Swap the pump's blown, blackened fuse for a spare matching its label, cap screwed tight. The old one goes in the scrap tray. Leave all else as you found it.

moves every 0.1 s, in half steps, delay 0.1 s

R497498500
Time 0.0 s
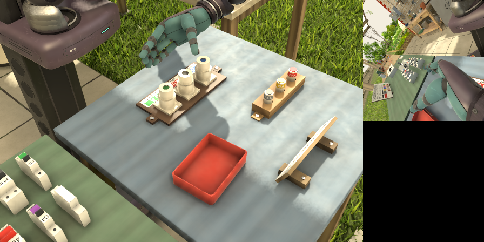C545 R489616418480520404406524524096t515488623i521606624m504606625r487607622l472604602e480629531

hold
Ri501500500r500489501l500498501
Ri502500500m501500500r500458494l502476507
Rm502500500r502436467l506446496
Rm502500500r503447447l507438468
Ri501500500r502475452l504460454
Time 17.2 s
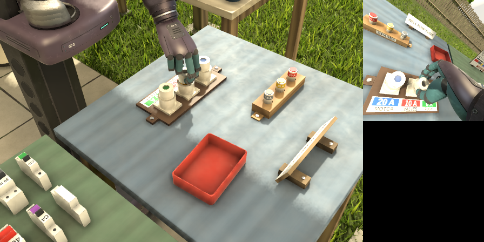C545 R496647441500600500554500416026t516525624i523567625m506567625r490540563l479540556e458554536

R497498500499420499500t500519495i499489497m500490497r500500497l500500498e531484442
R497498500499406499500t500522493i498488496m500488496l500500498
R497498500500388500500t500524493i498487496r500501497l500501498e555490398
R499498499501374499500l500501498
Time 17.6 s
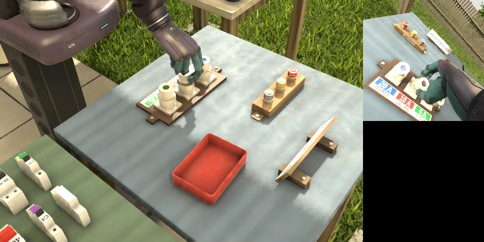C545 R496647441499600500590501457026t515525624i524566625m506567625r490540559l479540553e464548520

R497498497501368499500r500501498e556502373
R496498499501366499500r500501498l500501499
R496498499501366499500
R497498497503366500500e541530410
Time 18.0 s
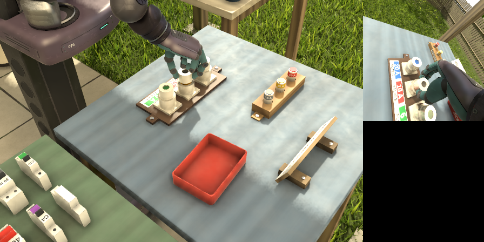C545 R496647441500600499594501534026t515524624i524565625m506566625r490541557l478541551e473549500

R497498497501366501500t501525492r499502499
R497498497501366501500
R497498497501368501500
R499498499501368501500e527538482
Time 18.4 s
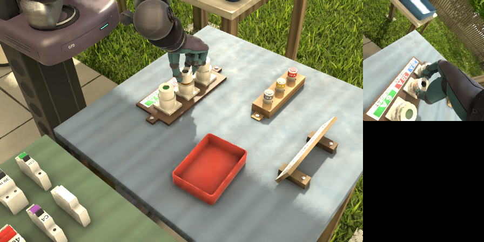C545 R496647441500600499549501587026t516524624i524565625m506566625r490543556l478542551e477553491

R499498499501366501500
R499500499501366501500
R499500499500366503500
R499498501499366501500
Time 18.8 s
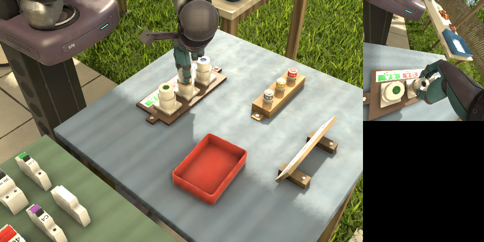C545 R496647440501600500463500593026t516525624i524566625m506567625r489543556l478542551e481559491

R499498501499366501500e502514569
R499498501499366501500
R499500501499366501500e485510600
R499500501499364501500e481528626
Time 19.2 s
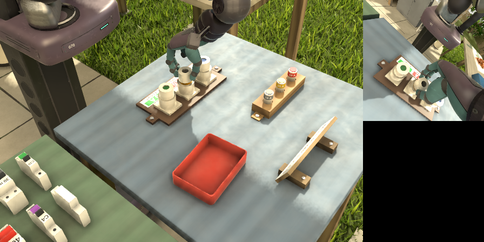C545 R496647440501600500411501547026t516525624i524566625m506567625r489543556l478542551e481559499

R499500501499364501500e476554651
R499500501497364503500e467572662
R499498501496366502500e452578657
R497498503497366500500e439564639
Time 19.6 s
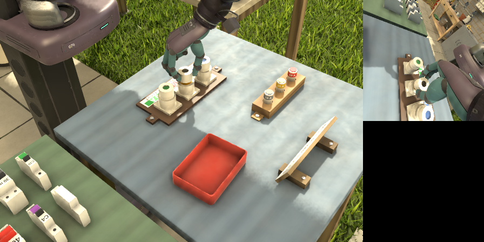C545 R496647440501600501409501458026t516525624i524566625m506567625r489543556l478542551e475569529

R497498503497366500500e427520607
R499498501497364500500t499524492
R497498500497366500500
R496498502496378499500
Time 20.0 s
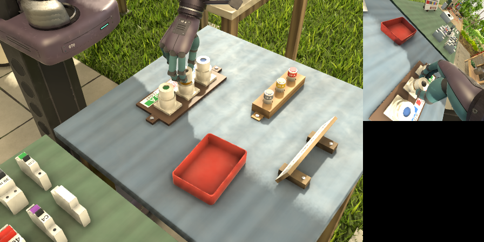C545 R496647440500600502468502405026t515525624i524566625m506567625r489543556l478542551e462564541

R496498502496398499500t499522493i499489497m500489496
R496498502496430499500t500510498i499495499m500495499
R496498502499462499500t500499500i500501500m500501500
R497500500499484499500t500497500i499503500m500502500
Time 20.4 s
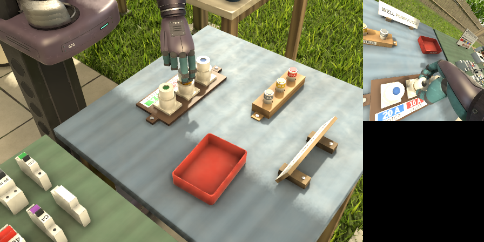C545 R496646440500600501520501402027t515525624i524566625m507567625r489543556l478542551e454547533

R497500500t500496500i500504500m500504500
Rt499494500i500507500m500507500r500499502l500499501
Ri500506500r500498506l501498505
Rt499498500m500503500r500499504l500499503
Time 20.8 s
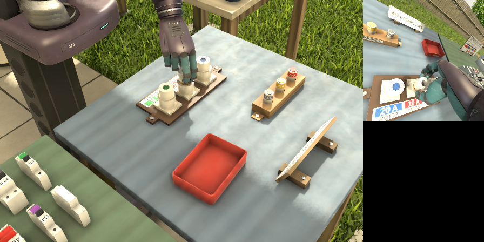C545 R496647441500600500527500404035t516521624i524571625m506572625r490543556l478542551e452543530

R499498499500500500500i500501500r501497504l501499505
R499498499500516500500t500501500r501498504l501499504
R499498499500538500500l501499504
R497498500500572500500r500500502
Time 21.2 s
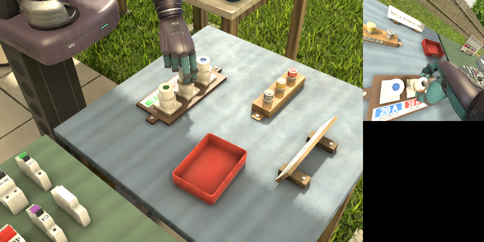C545 R496646440500600500525500403041t515518624i524575625m506575625r490540562l479540557e453544531

R497498500500602500500r500500502
R499498499500622500500l500500501
R497498497500630500500r500501501
R497498497500634500500r499501501
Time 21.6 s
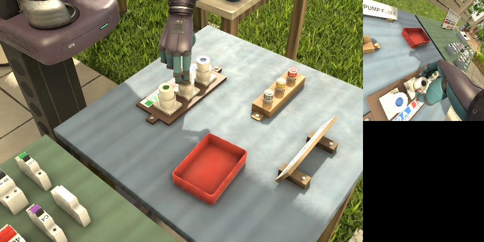C545 R496646441501600500462500407041t515519624i524575625m506575625r491539565l479539559e467573543

R497498497500636500500
R497498497501636501500
R497498497501636501500
R496498499503634500500
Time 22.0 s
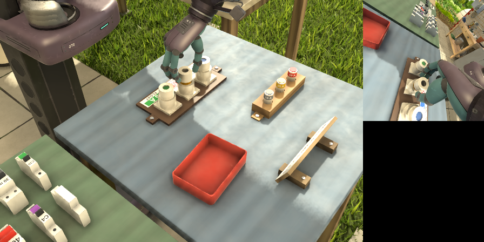C545 R496646440501600499407500464041t515519624i524575625m506575625r490540566l479539560e481583528

R496498499503634500500e548484382
R496498499503634500500e528436371
R497498497501634499500e505398364
R497496497501636499500e481378364
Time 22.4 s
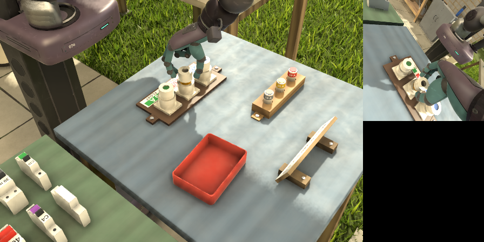C545 R496647440499600499410500543041t515519624i524575625m506575625r490540566l479539560e487575507

R497496500501636499500e464380376
R497494500501636499500e454394396
R499496501501634499500
R497496500501634499500
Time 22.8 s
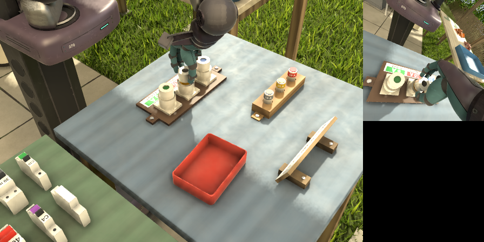C545 R496647440499600499461500592041t515519624i524575625m506575625r490540566l479539560e482560491

R497498500501634499500
R497498500499634499500
R497498500499634499500
R497498500499634499500
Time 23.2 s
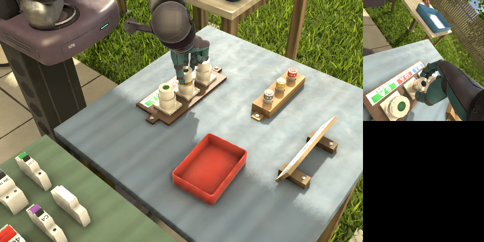C545 R496646440499600500549501587041t515519624i524575625m506575625r490540566l479539560e475550491

R496498499501634499500
R496498499501634499500e458472588
R496498499499634499500
R497498500497632500500
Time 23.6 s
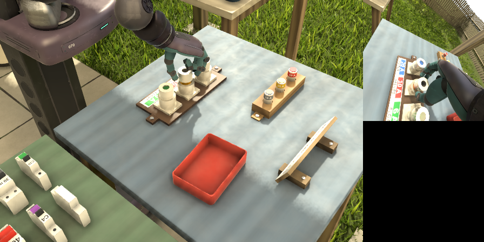C545 R496646440500600501597500523041t515519624i524575625m506575625r490540566l479539560e468545505

R497498500497632500500e451514640
R497498500499618499500e457528631
R497498500499600499500
R499498499499584499500e463520577
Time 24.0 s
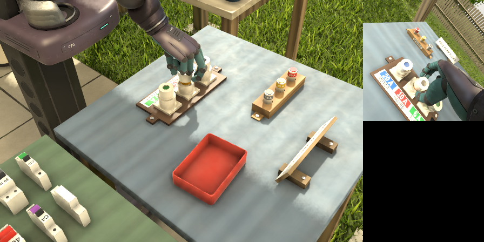C545 R496647441500600501586501449041t515519624i524575625m506575625r490540566l479539560e460547525

R500496500497576500500
R503496500497570500500e492562580
R503496500497568500500t500503500i500497500m500496500e513608596
R500498500497552500500t500505500i500495500m500495500
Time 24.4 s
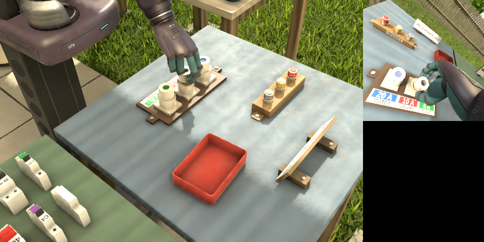C545 R496646440500600501554501416041t515519624i524575625m506575625r490540566l479539560e458556539

R499498499499530499500m500495500
R497498497501512499500t500504500i500495500m500495500
Rt500504500i500495500m500495500
R499500499500502500500t500499500i500495500m500494500
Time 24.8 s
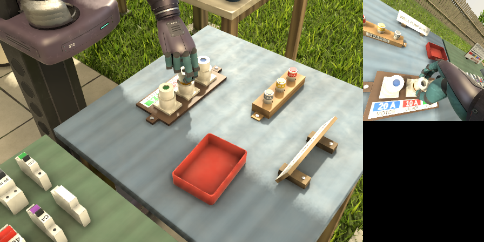C545 R496646440500600500538500407031t515523624i524569625m506569626r490540566l479539560e459564544

Rt500502500i499499500m500498500
Rt501513497i499495498m500495497r500500498l500500498
Rt502523494i498491497m499491496r500500497l501500497
Rt503527492i499488497m499488495
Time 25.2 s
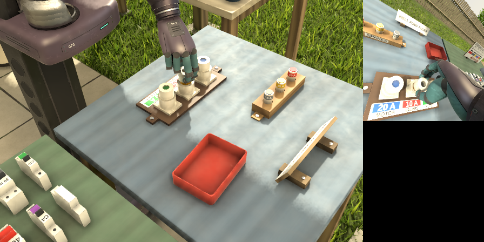C545 R496646440500600500537500407028t515524624i524567625m506567625r490540565l478539559e459564544

Rt503525492r500500497l501501497
R499498499500492500500t503525492i499487496m500487495r500500497
R499498499500470500500l500500498
R497500500500448500500r500500497l500500498e487414437
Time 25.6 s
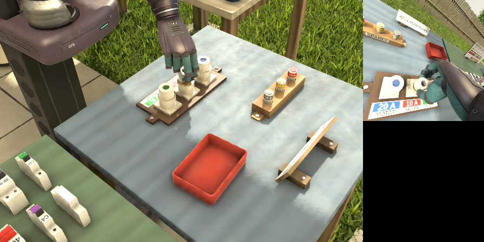C545 R496646440500600500540500408026t514525624i524567625m506567625r490540561l479540556e459561542

R497500500503434500500e497422429
R497500500501426501500r500501497l500501498e512452433
R497498500500422500500
R497498500499410499500r500501498l500501498e537480423
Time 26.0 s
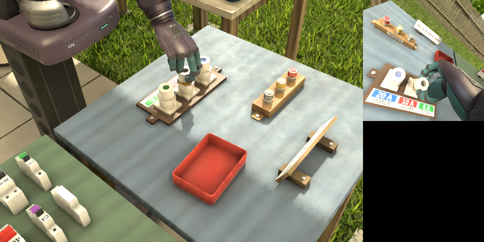C545 R496646440499600501568501426026t515525624i524567625m506567625r490540559l478540554e459551533

R497500500499392499500
R497500500500378500500e556488378
R497498500501370499500r500501499l500501499
R497498500501368499500e552506377
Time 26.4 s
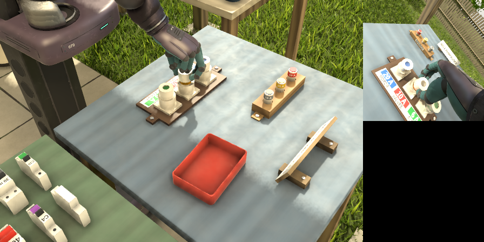C545 R496646440499600500599501488026t515525624i524567625m506566625r490541557l478541552e468547511

R497498500501368499500
R497498500501368499500t503525492i498488497m500489496r500502499
R496498502503368500500e536532425
R494500500501368501500
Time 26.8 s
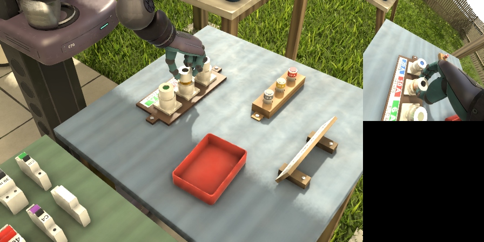C545 R496646440500600499583501555026t515525624i524566625m506566625r490542556l478542551e474549497

R494500500501370501500
R494500500501370501500
R494500500501370501500e524534495
R496498499500370500500
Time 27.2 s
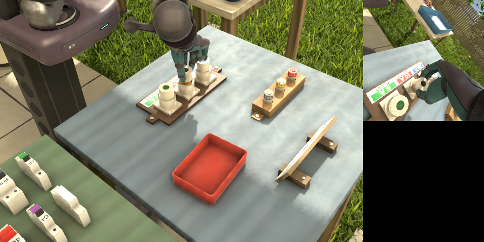C545 R496646440500600500508500600026t515525624i524567625m506566625r490543556l478542551e480556489

R496498499500370500500
R496498499500370500500
R496498499500370500500e501514558
R496496499499368501500
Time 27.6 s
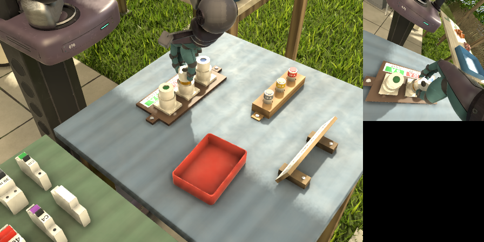C545 R496646441501600500443500582026t515525624i524567625m506566625r490543556l478542551e481558492

R496496499499368501500e486500584
R496496499499368501500e483514608
R499496499500370500500e480540635
R497494500499380501500e477558638
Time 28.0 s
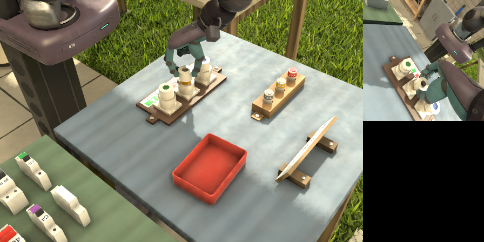C545 R496646441501600500400501506026t515525624i524566625m506566625r490543556l478542551e478561513

R499494499499398501500e473562624
R499494499499428501500e477548587
R497496500500462500500
R497498500500486500500
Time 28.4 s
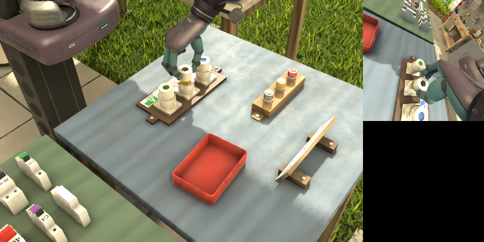C545 R496645440500600500411500454026t515525624i524567625m507566625r490543556l478542551e475568528

hold
hold
hold
hold
R497492500500506500500e504510501
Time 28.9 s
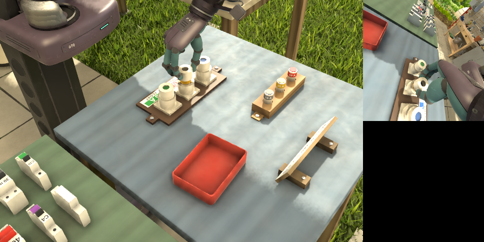C545 R496645440500600500414500448026t515525624i524567625m507566625r490543556l478542551e474569530

R499482499500512500500e510518501
R497466497500524500500e515524495
R496456496500534500500e518514484
R488454484500540500500e522504466
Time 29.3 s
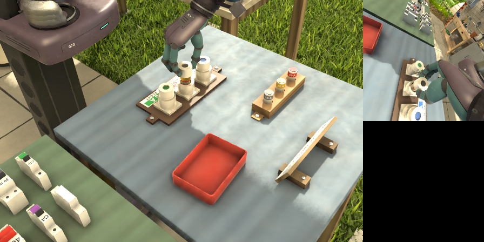C545 R496640440500600500409500459026t515525624i524567625m507566625r490543556l478542551e476572529

R481460467501542499500e527498449
R467472441501542499500
R459484420501540499500
R452492405500538500500
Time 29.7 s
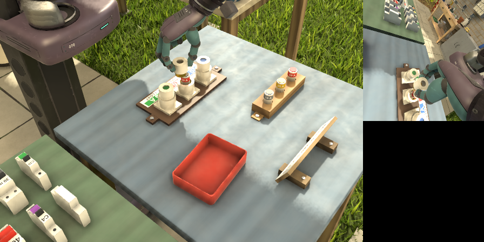C545 R492635432500600500401500483026t515525624i524567625m507566625r490543556l478542551e482572519

R447498398500536500500
R445500396500536500500
R446500399500536500500
R449504405499536499500
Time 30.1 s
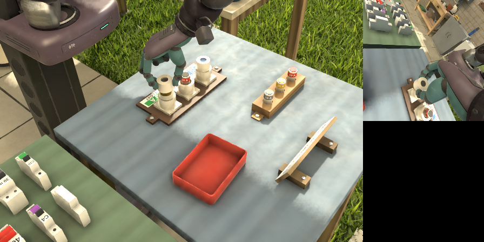C545 R484635416500600500400500503026t515525624i524567625m507566625r490543556l478542551e487573505

R453510414499538499500e518524394
R463522434499540499500e514530404
R475536453500542500500e506522416
R485548475500544500500
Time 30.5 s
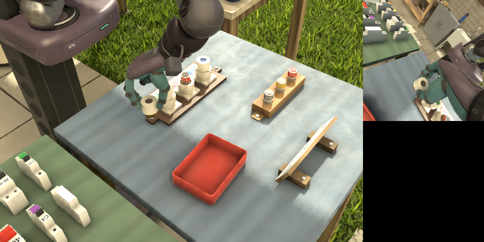C545 R476638401500600500405500530026t515525624i524567625m507566625r490543556l478542551e490577482

R491556489500546500500
R496562496499546499500
R497562500500544500500
R497556500500536500500
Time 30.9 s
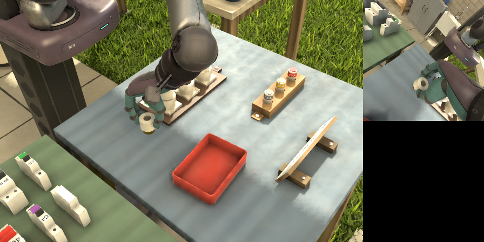C545 R476649400500600499416500555026t515525624i524567625m507566625r490543556l478542551e490582473

R497546500500526500500
R497534500500514497500
R497522500501506499500t502519494i498490497m499492497
R497510500t500507499i499497499m500497499
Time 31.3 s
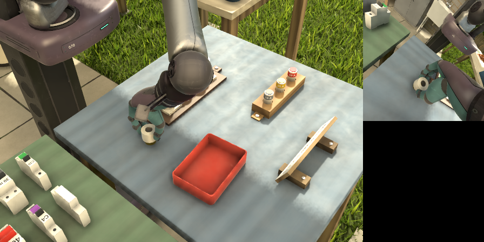C545 R476656400500600500423500564026t515525624i524567625m507566625r490543556l478542551e491586470

R499504499500498500500t500499500i500501500m500501500
Rt500497500i500503500m501503500
Rt500495500i500505500m500505500
R497500500t500492500i500510500m500510500r500498504l501498503
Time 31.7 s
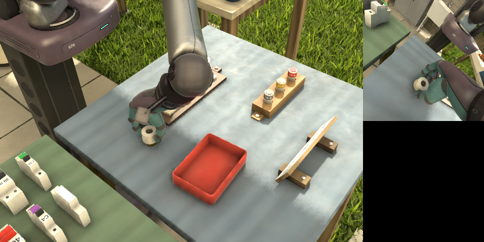C545 R476657400500600500423500564031t515522624i524569625m507569625r490543556l478542551e491586470

Rt500494500i500508500l500499503
Rt500497500i500504500m500505500r500498507l500499504
Rr500500504l500499502
R497492500r500500503l501498504
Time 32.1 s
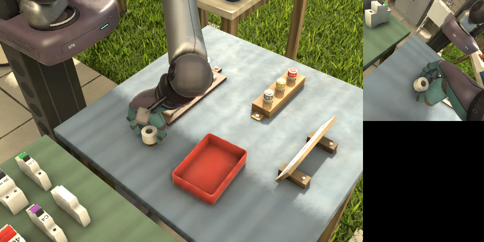C545 R476657400500600500423500564046t515516624i524577625m507577625r490541562l478541555e491586470

R497482500r500500502
R497472500499508499500l501499504
R497466500498516496500r500500502l500500502
R497468500498530496500r500500502e486464479
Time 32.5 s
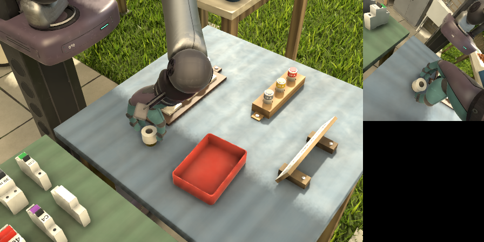C545 R476653400501600499426501567045t515516624i524577625m507577625r490541564l479539559e490584470

R497474500497538494500e477446469
R497478500497544494500r500499501e471438466
R496480502498546493500e469438466
R494478500498546493500e467444468
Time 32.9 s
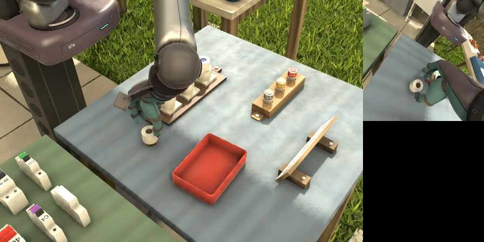C545 R476649400503600497444504583045t515516624i524577625m507577625r490540566l478539559e486574465

R497478500500546492500e466444469
R497480500498546490500e466448475
R497480500498546490500e468452479
R496480502500546492500e465452479
